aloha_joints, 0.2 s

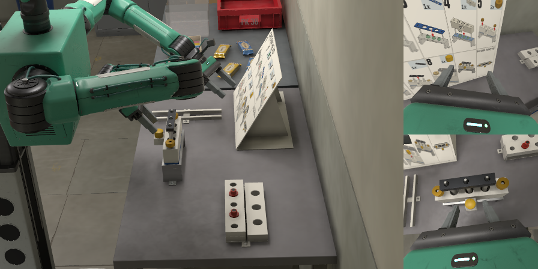R joints 89 -19 -110 117 54 -99 -43, 320 160 149, 59 4 -81, 6 -100 0, 56. L joints 48 84 -72 121 -136 22 36, 559 372 159, 72 -35 -60, -43 -90 0, 79. Torso joints 704. Base. Camera 558 -1699 1195, -4 86 -51, 100 2 -5
[0.839, 1.461, -1.260, 2.103, -2.375, 0.379, 0.620, 0.72, 1.551, -0.331, -1.922, 2.045, 0.946, -1.732, -0.757, 0.51, 0.704, 0.000, 0.000, 0.000]

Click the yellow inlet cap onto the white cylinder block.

[0.839, 1.459, -1.260, 2.103, -2.375, 0.381, 0.621, 0.72, 1.565, -0.243, -1.765, 2.125, 1.115, -1.735, -0.817, 0.51, 0.704, 0.000, 0.000, 0.000]
